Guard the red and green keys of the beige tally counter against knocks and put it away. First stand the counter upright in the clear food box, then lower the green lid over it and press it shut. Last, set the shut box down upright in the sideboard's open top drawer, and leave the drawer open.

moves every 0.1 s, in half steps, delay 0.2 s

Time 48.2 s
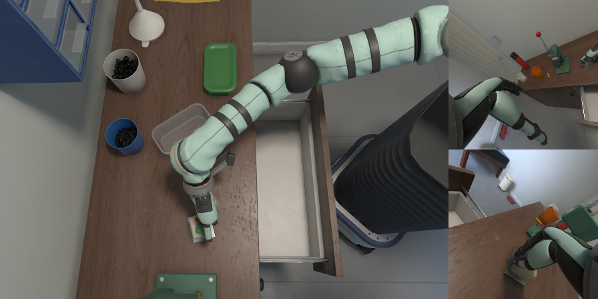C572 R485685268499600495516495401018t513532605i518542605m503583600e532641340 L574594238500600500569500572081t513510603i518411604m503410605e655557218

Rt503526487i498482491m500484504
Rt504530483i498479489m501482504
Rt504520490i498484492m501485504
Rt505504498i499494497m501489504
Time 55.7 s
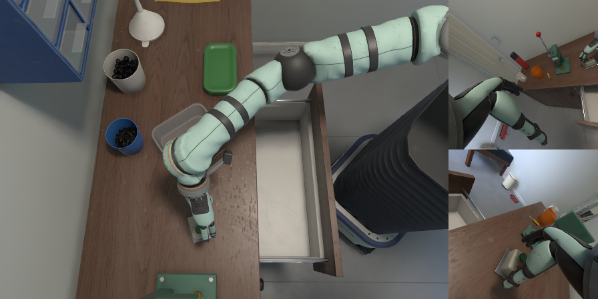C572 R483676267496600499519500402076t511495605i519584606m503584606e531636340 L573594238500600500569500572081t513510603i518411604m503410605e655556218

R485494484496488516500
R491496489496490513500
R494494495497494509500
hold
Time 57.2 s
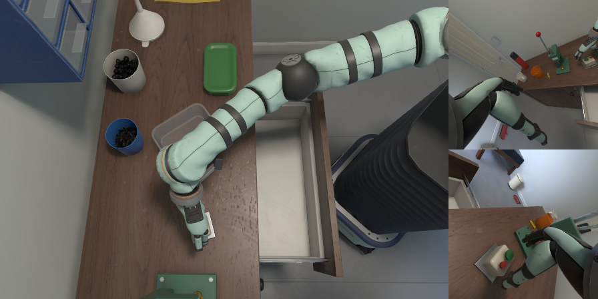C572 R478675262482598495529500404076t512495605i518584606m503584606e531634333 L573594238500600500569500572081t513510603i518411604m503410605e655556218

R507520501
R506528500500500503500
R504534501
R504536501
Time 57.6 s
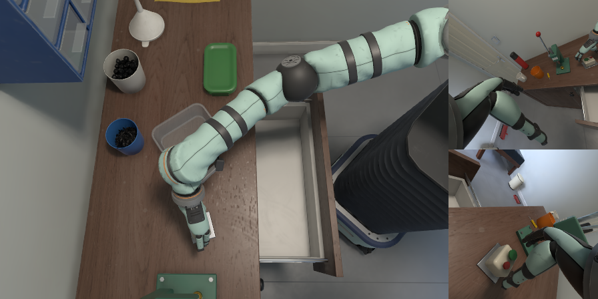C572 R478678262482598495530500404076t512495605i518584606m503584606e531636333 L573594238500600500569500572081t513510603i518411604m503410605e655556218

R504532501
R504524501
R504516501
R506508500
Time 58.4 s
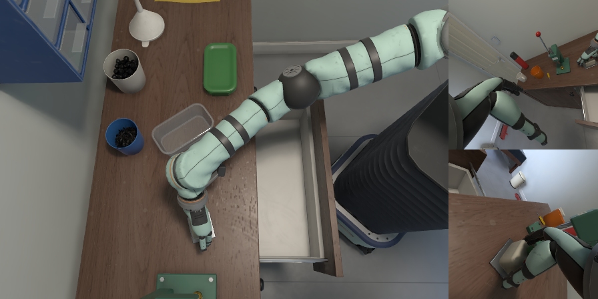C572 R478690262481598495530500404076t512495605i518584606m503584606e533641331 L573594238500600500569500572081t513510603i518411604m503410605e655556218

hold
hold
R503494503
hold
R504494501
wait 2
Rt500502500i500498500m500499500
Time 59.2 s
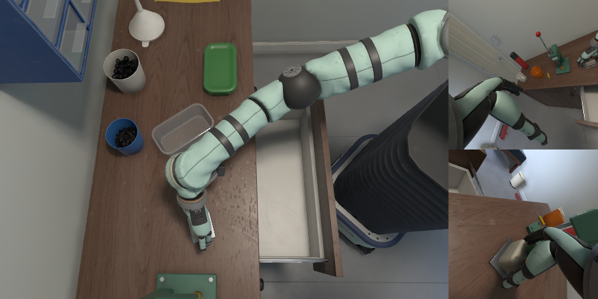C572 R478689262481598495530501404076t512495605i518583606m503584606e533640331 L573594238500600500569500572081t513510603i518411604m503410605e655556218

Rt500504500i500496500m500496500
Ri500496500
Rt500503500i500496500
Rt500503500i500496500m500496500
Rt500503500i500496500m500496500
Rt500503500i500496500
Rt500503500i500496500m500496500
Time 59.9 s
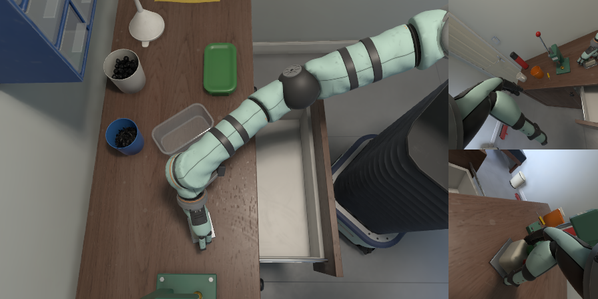C572 R478689262481598495530501404065t512500605i518577606m503579606e533640331 L573594238500600500569499572081t513510603i518411604m503410605e655556218

Rt500503500i500496500m500495500
Rt500503500i500496500
Rt500503500i500496500m500495500
Rt500503500i500496500m500495500
Rt500503500i500496500m500494500
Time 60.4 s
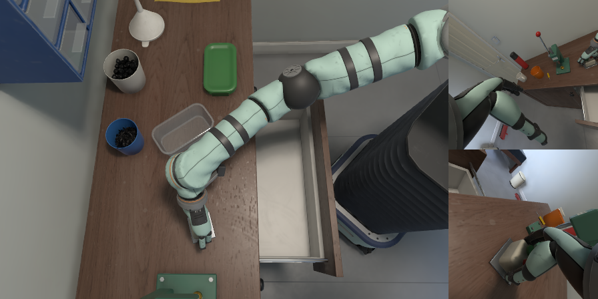C572 R478689262481598495530501404056t512504605i518572606m504573606e533640331 L573594238500600500569499572081t513510603i518411604m503410605e655556218

R504496501t500503500i500501500m500494500
Rt500499500i500500499m500499500
Rt501516498i500490498m500495498
Rt503534493i500478496m500489497
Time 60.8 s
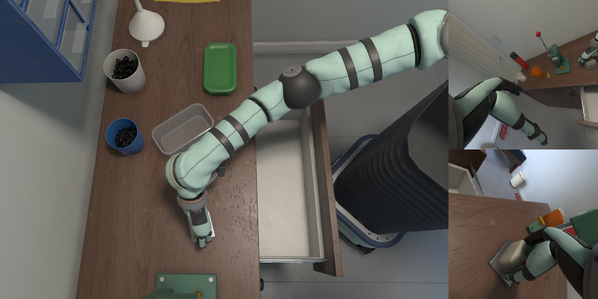C572 R478689262481598495530501404051t512506605i518570605m504568606e533640331 L573594238500600500569499572081t513510603i518411604m503410605e655556218

Rt504545485i499471493m500484495
hold
Rt504545483i499469490m500481494
hold
hold
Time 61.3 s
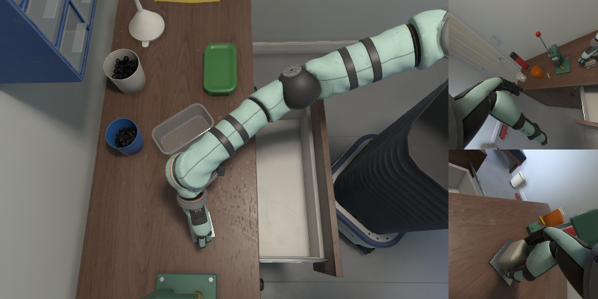C572 R478689262481598495530501404046t513509605i517567605m503567605e533640331 L573594238500600500569499572081t513510603i518411604m503410605e655556218

hold
R504488501
R504478501
R504466501
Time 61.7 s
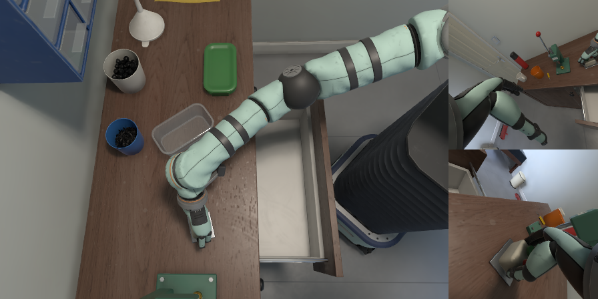C572 R478689262481598495530501404046t513509605i516567605m502567605e533640331 L573594238500600500569499572081t513510603i518411604m503410605e655556218

R504454501
R503440503500502500500
R502432507500504500500
R502434515500510500500e488474524
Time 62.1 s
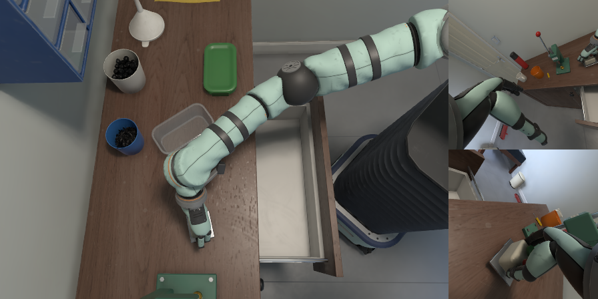C572 R478683262481598495529501404045t513509605i516567605m502567605e532639333 L573594238500600500569499572081t513510603i518411604m503410605e655556218

R499442524499514499500t502545484e490476534
R494454536499520499500
R493468546500526500500
R492480553500530500500
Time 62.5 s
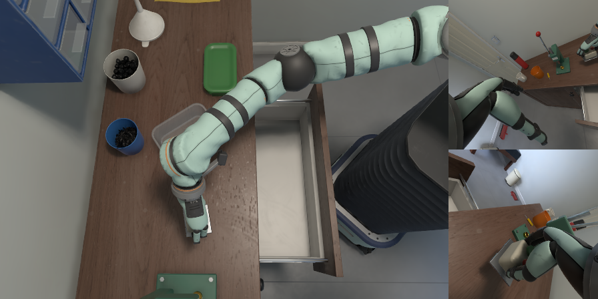C572 R477670265481598496523500403046t513509605i516567605m502567605e530633340 L573594238500600500569499572081t513510603i518411604m503410605e655556218

R491490560500534500500
R491494563500536500500
R490496564499538499500
R488496563499538499500
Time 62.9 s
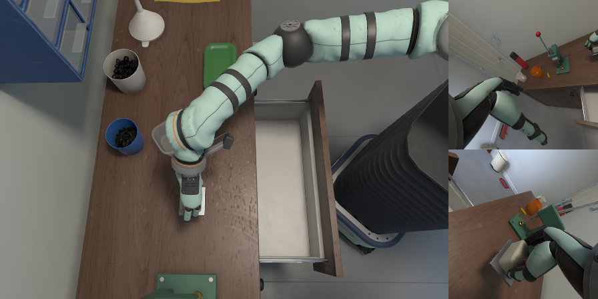C572 R475666277481598500500500400046t512509605i516567605m502567605e530631353 L573594238500600500569499572081t513510603i518411604m503410605e655556218

R488496563500536500500
R490496564500536500500
R490496564500536500500
R490494564501536499500
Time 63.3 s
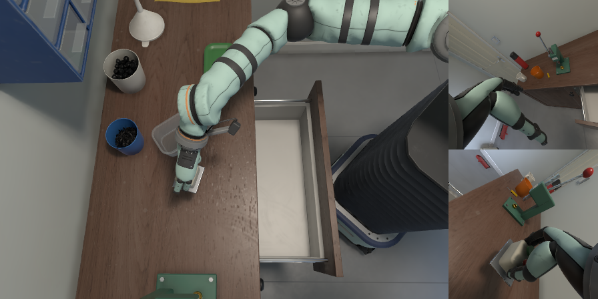C572 R472667291482598505471500404046t512509605i516567605m502567605e532628367 L573594238500600500569499572081t513510603i518411604m503410605e655556218

R490494564501538499500
R488496563500538500500
R488496563501536501500
R489496558501534501500
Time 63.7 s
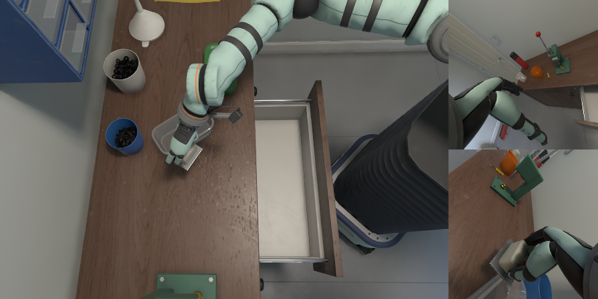C572 R469667305485598510445500416046t512509605i516567605m502567605e535623377 L573594238500600500569499572081t513510603i518411604m503410605e655556218

R492496553500532500500
R495494544500526500500
R496494534501520499500
R498496523503514500500
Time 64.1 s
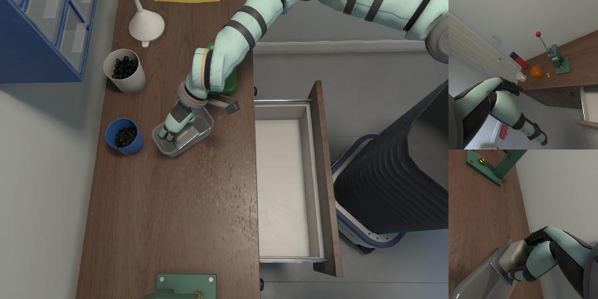C572 R466667318487598514425500434046t512509605i516567605m502567605e538617383 L573594238500600500569499572081t513510603i518411604m503410605e655556218

R501496514501508501500
hold
R503494503
hold
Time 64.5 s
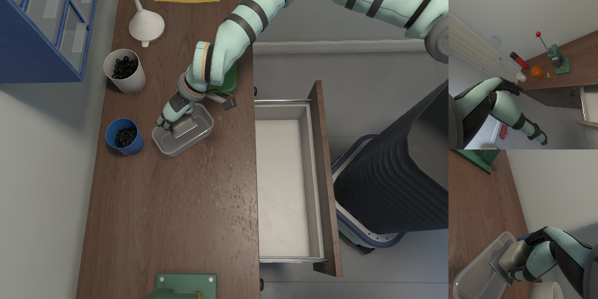C572 R465667324489598516418500443046t512509605i516567605m502567605e538615385 L573594238500600500569499572081t513510603i518411604m503410605e655556218

hold
R503500500
R504508498500502500500
R506520500
R506530500500502500500
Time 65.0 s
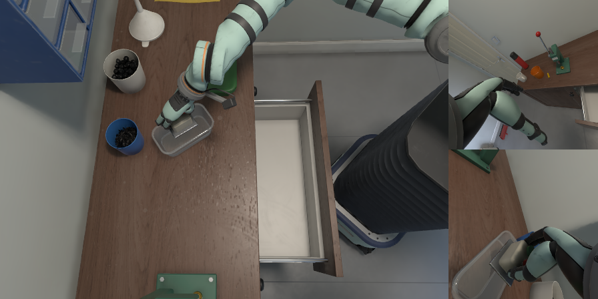C572 R464667324489598516418500443046t512509605i516567605m502567605e539615385 L573594238500600500569499572081t513510603i518411604m503410605e655556218

R504542501
R503550500
R503550500
R506544500
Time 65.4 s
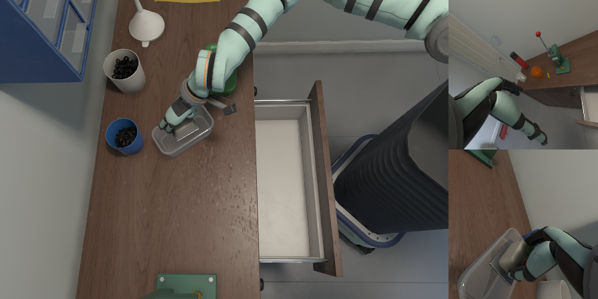C572 R465675324490598516417500444046t512509605i516567605m502567605e538619384 L573594238500600500569499572081t513510603i518411604m503410605e655556218

R506532500
R503520500
R503512500
R503504500t501535491i501476495m501486497
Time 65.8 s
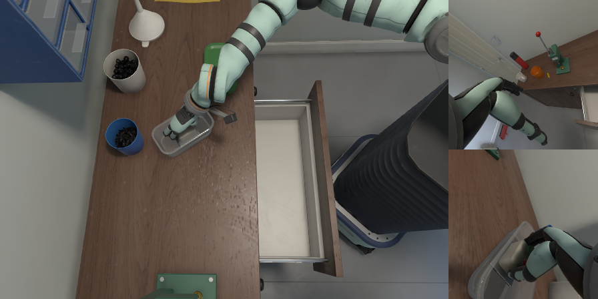C572 R465686324490598516417500444046t512509605i516567605m502567605e538626383 L573594238500600500569499572081t513510603i518411604m503410605e655556218

Rt500513499i500492499m501495499
Rt500499500i500501500m500501500
Rt501499500i499502500
Rt501499500i499502500m499502500
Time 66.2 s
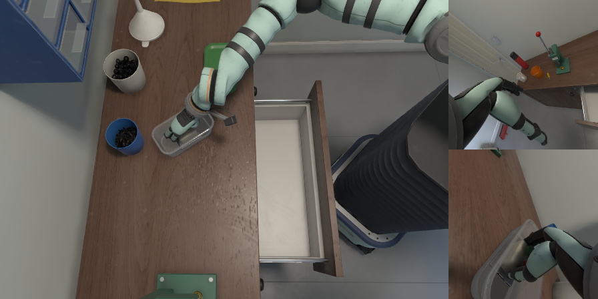C572 R465688324490598516417500444046t511508605i517567605m503567606e538627383 L573594238500600500569499572081t513510603i518411604m503410605e655556218

Rt500499500i499502500m500502500
R503496500t500496499i500505500m500506500
Rt501491499i501511500m501510500
Rt501494500i501509500
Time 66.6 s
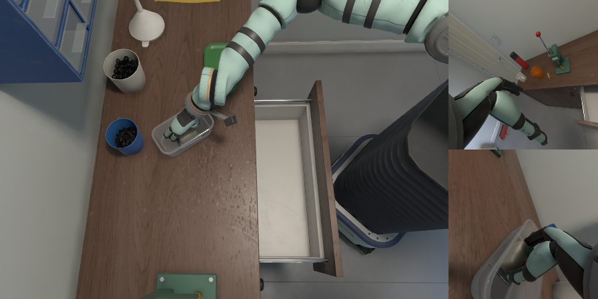C572 R465688324490598516417500444052t512505605i516570605m502570606e538627383 L573594238500600500569500572081t513510603i518411604m503410605e655556218

Rt501497500i501504500m501504499
Rt501501501i501499500m501500500
Rt500502500
Rt500502500m500499500
hold
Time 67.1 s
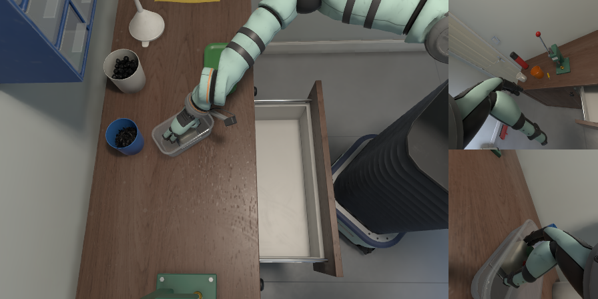C572 R465688324490598516417500444065t513500604i518577605m504578606e538627383 L573594238500600500569499572081t513510603i518411604m503410605e655556218

hold
R503494500
R504484501499500501500e501494499 L504486501e503486508
R504468501e504484498 L506470503499500501500e508466515
R504452501e504476496 L509454505e509450519
R504444501e505470494 L509446503e508446521
R504442501e505468494 L504442501e506448520
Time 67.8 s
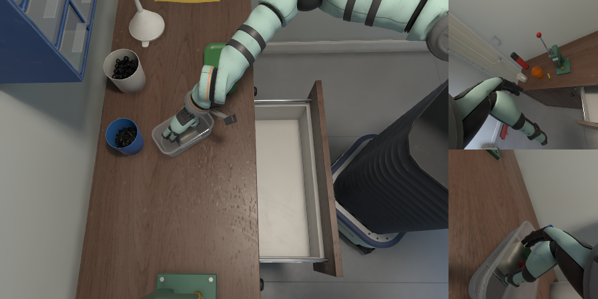C572 R465685324489598515417500444064t513501604i518577605m503577605e539625383 L573591238500600500569500572081t513510603i518411604m503410605e656553220

R503450500e504470493 L501450499e503452517
R501456499e504472493 L500458497e503456514
R501460499e504472493 L501462499e502460513
R503462500e504474493 L501462499e502462510
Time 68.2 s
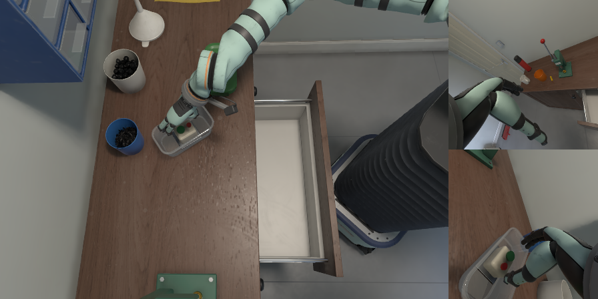C572 R465673324489598515417499444064t513501604i518577605m503577605e540617383 L574579239500600500569500572081t513510603i518411604m503410605e659540224

R503460500e504474493 L503462497e502460510
R503466500e504478490 L504468498e500462508
R503480500e505486488 L504480498e497470506
R503494500e503498491 L501494499e496488502
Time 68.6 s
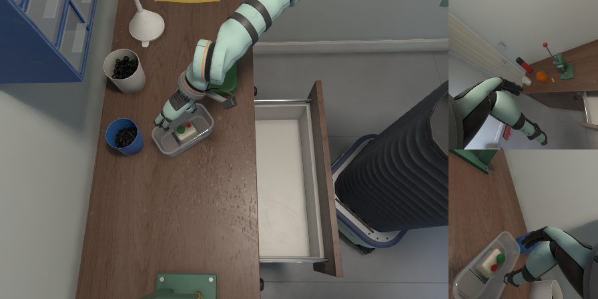C572 R465665324489598515417500444064t513501604i518577605m503577605e541611382 L573571238500600500569500572081t513510603i518411604m503410605e660531227

Le496500502
L501498499501500499500
hold
hold
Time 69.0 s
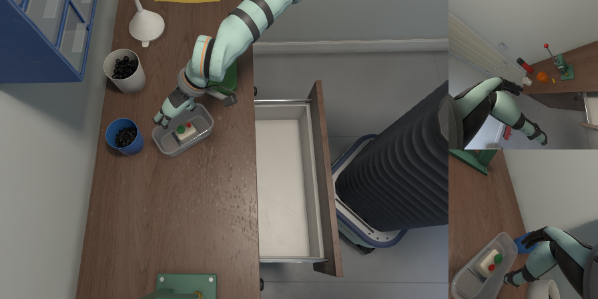C572 R465664324489598515417500444064t513501604i518577605m503577605e542609380 L573570238500600500569500572081t513510603i518411604m503410605e660527227

R509494508500504500500t500495500i500504500m500505500 L507496501
R512496517499506499500t500490500i500510500m500510500
R515498531499508499500t500489499i500511499m500512500
R520500543497512497500 L503496500
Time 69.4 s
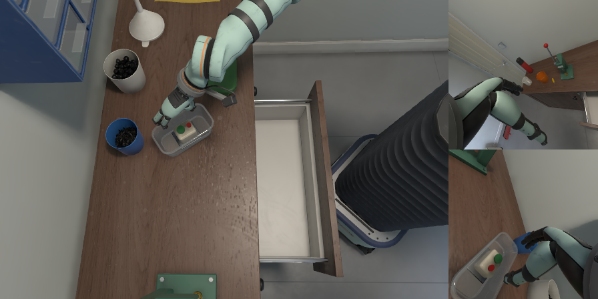C572 R465663325490598515416500445065t513501604i518578605m503578605e542609381 L573569238501600500569499572081t513510603i518411604m503410605e660527228

R528502558494518497500
R532504571494522497500
R538506582493526496500
R541506588491528495500
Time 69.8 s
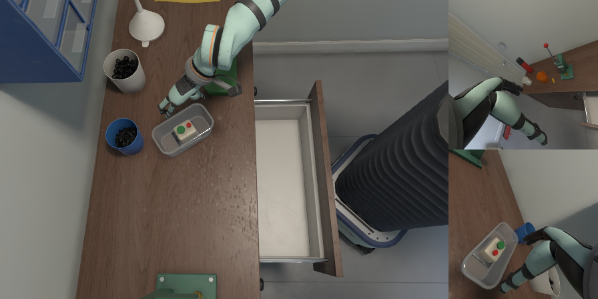C572 R469664334492599513412500453081t513490604i518589604m503589605e545605389 L573569238501600500569499572081t513510603i518411604m503410605e660527228

R543506592493530496500
R542508593491530497500
R540512586491526497500
R538516579493524496500
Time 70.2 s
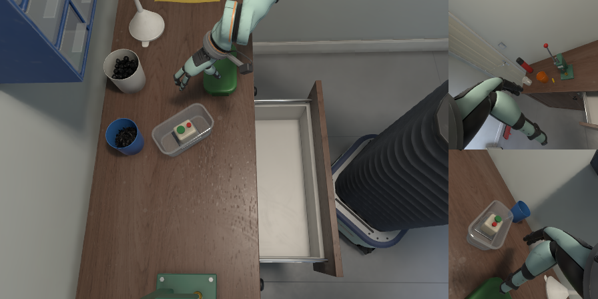C572 R478667353497600509404500473081t513490603i518589604m503590605e553595402 L573569238501600500569499572081t513510603i518411604m503410605e660527228

R532520568494522497500
R526522554496518499500
R520522540497512500500
R514520526497508500500
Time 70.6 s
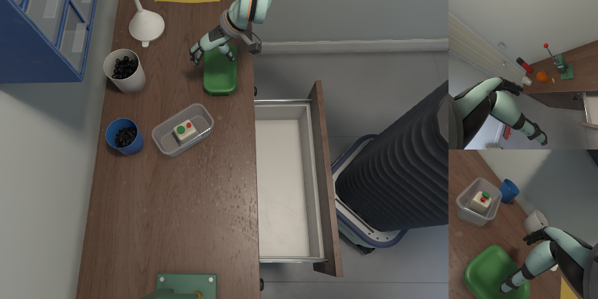C572 R485671370500600502400500491081t513490603i518589604m503590605e558586409 L573569238501600500569499572081t513510603i518411604m503410605e660527228

R509516514
R506512505500502500500
hold
hold
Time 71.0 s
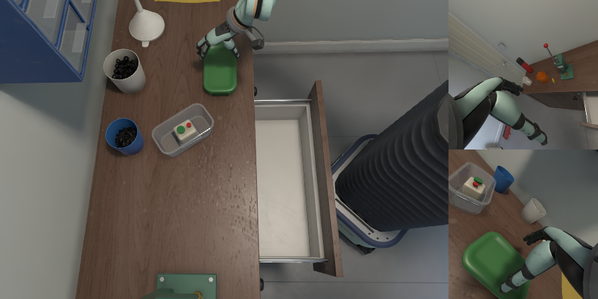C572 R488676376500600500400500498081t513490603i518589604m503590605e561589411 L573569238501600500569499572081t513510603i518411604m503410605e660527228

hold
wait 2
Rt500497499i500504498m500501499
Rt500490495i500511494m500507496
Rt499484491i500517490m500515492
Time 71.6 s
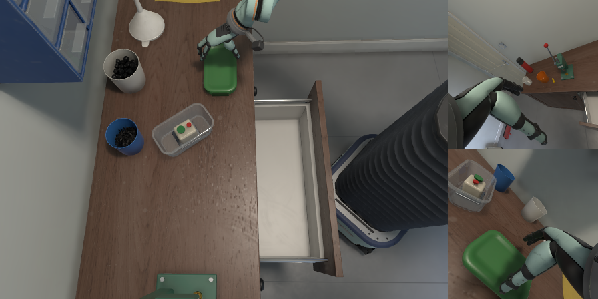C572 R488677377500600500400500498081t513490603i518589604m503590605e562591412 L573569238501600500569499572081t513510603i518411604m503410605e660527228

Rt499483488i500518488m500518489
Rt498488490i500515489m500513490
Ri500511490m500508492
Ri500508493m500504496
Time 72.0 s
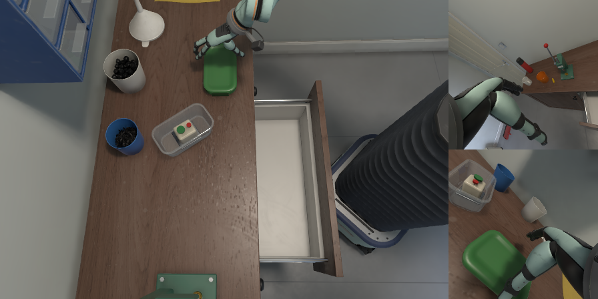C572 R488677376500600500400500498081t512474594i517603597m503605597e562591412 L573569238501600500569499572081t513510603i518411604m503410605e660527228

Rt502498498i501505494
Ri501503496
Ri501503496
Ri500502497
Ri500502496
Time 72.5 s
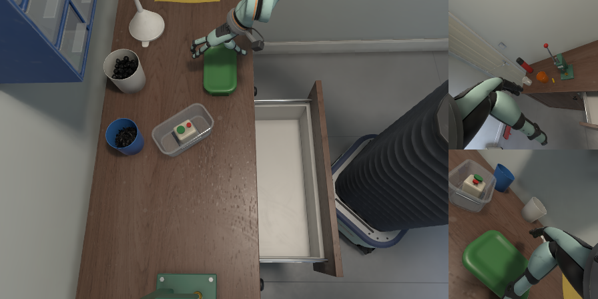C572 R488677377500600500400500498081t512469589i518610592m503610591e562591412 L573569238501600500569499572081t513510603i518411604m503410605e660527228

hold
hold
R503498500t500501500i500497501m500499500
R503504500t500503502i500497502
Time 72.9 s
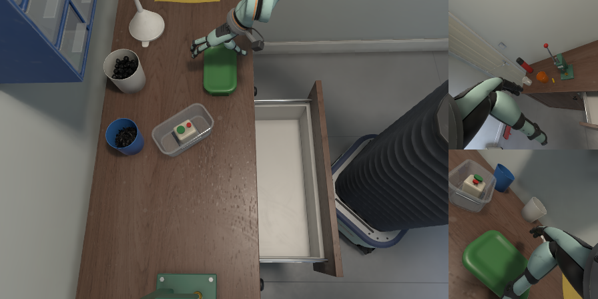C572 R488677376500600500400500498081t513469589i518611590m503610591e562591412 L573569238501600500569499572081t513510603i518411604m503410605e660527228

R501512501t500507505i500492505m500497501
R501524501t500501502i500498502m500499502
R501536501t500504503i500496502m500498501
R500542503t500515509i499489506m500494503
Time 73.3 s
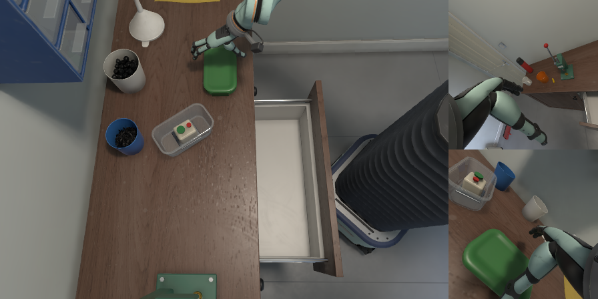C572 R488680377500600500400500498081t513472592i518606592m503609591e562593412 L573569238501600500569499572081t513510603i518411604m503410605e660527228

R500542503t500501501i500499501m500500501
R501534501t500508504i500494503m500496502
R504526501t500492495i500506497m500502500
R506516500
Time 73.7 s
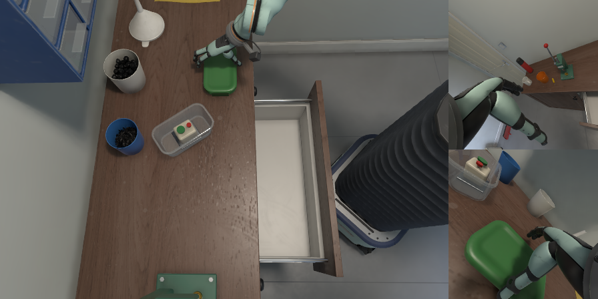C572 R487690377501600500400501498081t513479597i517601596m503606594e562603411 L573569238501600500569499572081t513510603i518411604m503410605e660527228

R504508498t500493496
hold
hold
hold
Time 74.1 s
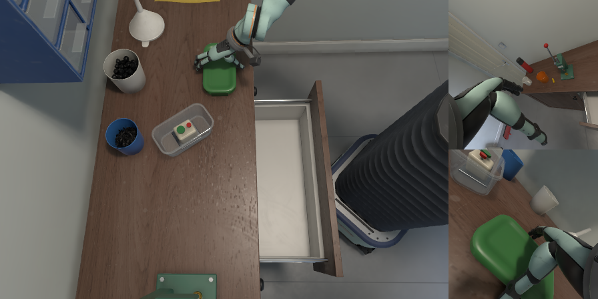C572 R488694377500600500400500498081t513473593i517605594m503607594e563608410 L573569238501600500569499572081t513510603i518411604m503410605e660527228

Rt500504504i500495504m500495504
hold
Rt500504503i500495504m500495504
Rt500503502i500494504m500495504
Ri500494504m500495504
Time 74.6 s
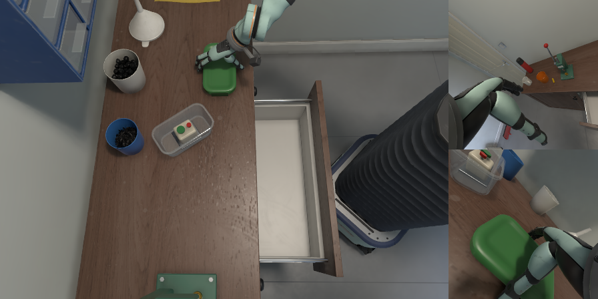C572 R487694377500600500400500498081t513476596i517602597m503603597e563608410 L573569238501600500569499572081t513510603i518411604m503410605e660527228

Rt500502501i500494504m500494503
Rt500503501i500499500m500494503
Rt500504502m500494503
Rt500499499
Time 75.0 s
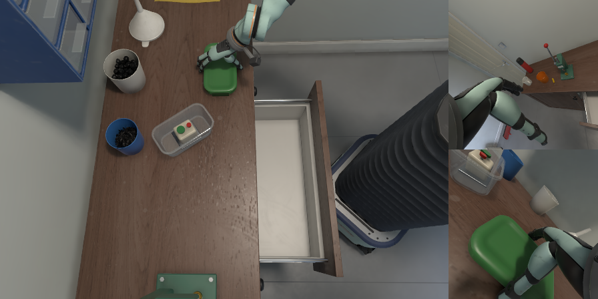C572 R487694377500600500400500498081t513478597i517597600m503597601e563608410 L573569238501600500569499572081t513510603i518411604m503410605e660527228

Rm500495502
Rt500497498m500495502
Rt500501501m500499500
Rt500517507i500491504m500495501
